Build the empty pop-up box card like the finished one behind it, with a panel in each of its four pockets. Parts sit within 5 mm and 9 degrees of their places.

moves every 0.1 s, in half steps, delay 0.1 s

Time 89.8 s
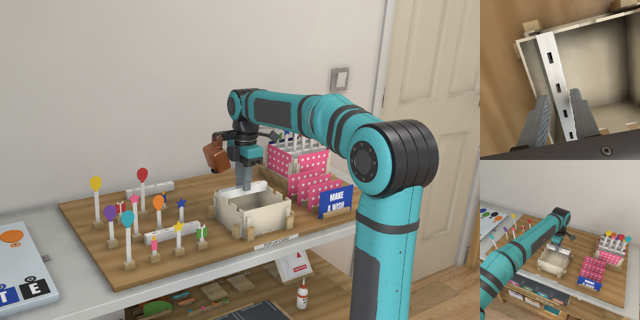C521 R503640571500600500553500415026

R376492552
R350520562
R337536568
R333542568502500501503
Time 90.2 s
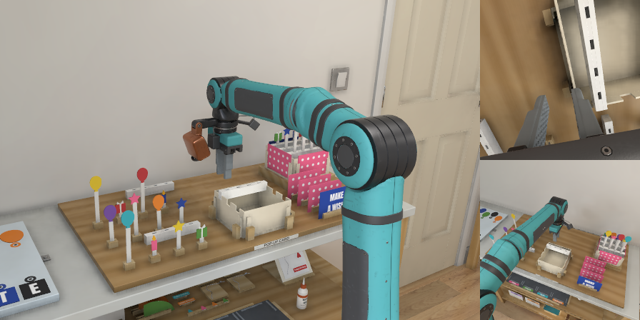C521 R490636576500600500553500415029

R330544569
R330544569502498501500
R333544568
R341544566
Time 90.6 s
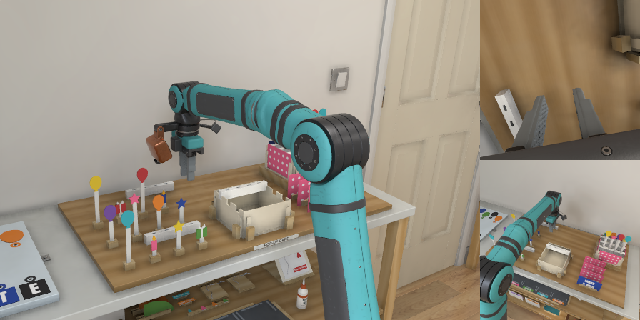C521 R460643589501600500553500415032

R370542553
R405538537501500503503
R448524519
R477510507
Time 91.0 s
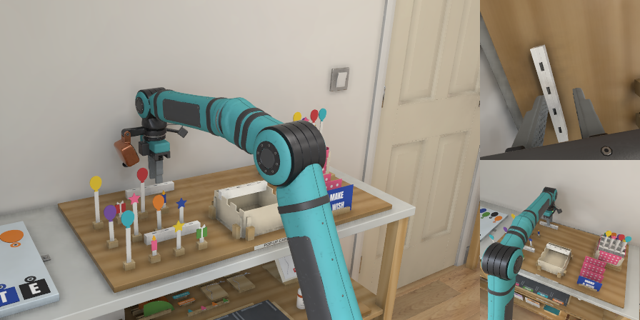C521 R438651599501600500554499416035

R493502500
hold
hold
hold
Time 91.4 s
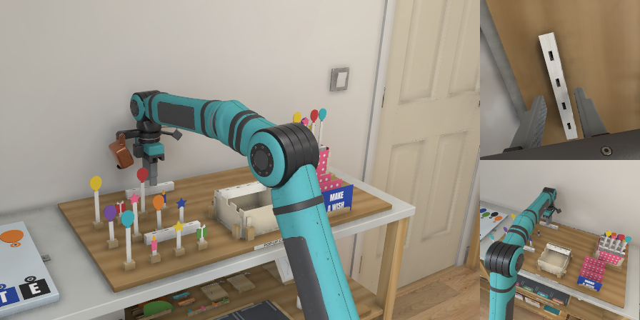C521 R434653600500600500554500416035

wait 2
R500514496
R502530494
R500538493
R500534496
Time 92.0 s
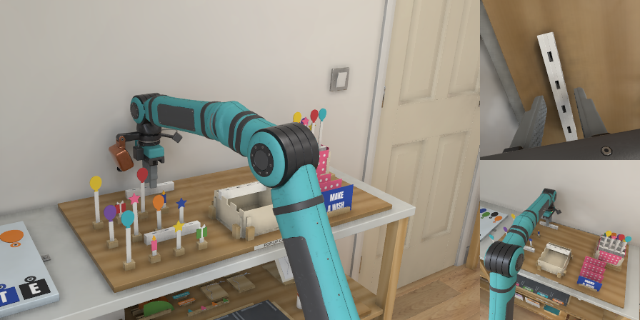C521 R435655599500600500554500416035

R499520497
hold
hold
hold
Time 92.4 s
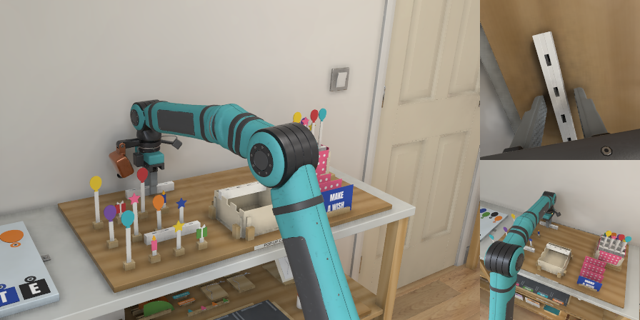C521 R434659599500600500554500416035

R501496498500500500477
hold
hold
hold
hold
